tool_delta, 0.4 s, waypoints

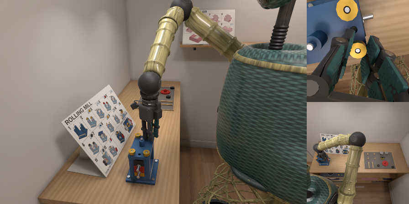R -17 456 623, 0 100 0, 61 1 79, 22. Base. Camera 624, -1 44 90, 100 1 0

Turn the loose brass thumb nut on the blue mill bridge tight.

R499500499500500502511 B500500500
